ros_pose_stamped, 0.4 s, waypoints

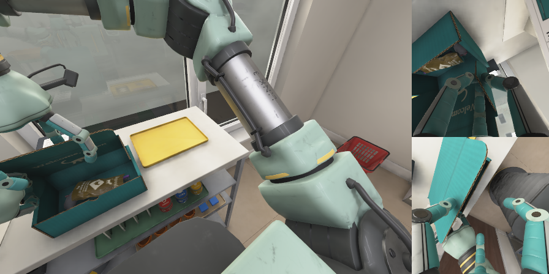R 408 58 1073, 1 -1 -100, -100 3 -1, 96, tips 0 -56 146, 48 28 147, -49 28 147. L 484 176 959, 69 -1 -72, 4 100 2, 0, tips 0 9 146, 6 -3 146, -4 -4 146. Base. Camera 94 -48 1288, 61 -45 -65, -59 -81 0
right_pose: {position: {x: 0.4079, y: 0.0581, z: 1.0732}, orientation: {x: -0.697, y: 0.717, z: -0.008, w: 0.002}}
right_gripper: {position: 0.0958}
right_thumb: {thumb_x: 0.0000, thumb_y: -0.0562, thumb_z: 0.1464}
right_index: {index_x: 0.0478, index_y: 0.0276, index_z: 0.1469}
right_middle: {middle_x: -0.0489, middle_y: 0.0280, middle_z: 0.1468}
left_pose: {position: {x: 0.4842, y: 0.1759, z: 0.9587}, orientation: {x: 0.024, y: 0.927, z: 0.002, w: 0.374}}
left_gripper: {position: 0.0000}
left_thumb: {thumb_x: 0.0000, thumb_y: 0.0093, thumb_z: 0.1459}
left_index: {index_x: 0.0058, index_y: -0.0035, index_z: 0.1457}
left_middle: {middle_x: -0.0041, middle_y: -0.0043, middle_z: 0.1456}
base: {forward: 0.0000, left: 0.0000, turn_left: 0.000}

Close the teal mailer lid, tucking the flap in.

right_pose: {position: {x: 0.4082, y: 0.0592, z: 1.0731}, orientation: {x: -0.697, y: 0.717, z: -0.007, w: 0.002}}
right_gripper: {position: 0.0961}
right_thumb: {thumb_x: 0.0000, thumb_y: -0.0558, thumb_z: 0.1470}
right_index: {index_x: 0.0481, index_y: 0.0277, index_z: 0.1469}
right_middle: {middle_x: -0.0497, middle_y: 0.0284, middle_z: 0.1464}
left_pose: {position: {x: 0.4825, y: 0.1732, z: 0.9594}, orientation: {x: 0.025, y: 0.927, z: 0.003, w: 0.375}}
left_gripper: {position: 0.0061}
left_thumb: {thumb_x: 0.0000, thumb_y: 0.0140, thumb_z: 0.1455}
left_index: {index_x: 0.0095, index_y: -0.0062, index_z: 0.1454}
left_middle: {middle_x: -0.0067, middle_y: -0.0058, middle_z: 0.1460}
base: {forward: -0.0001, left: -0.0002, turn_left: 0.000}
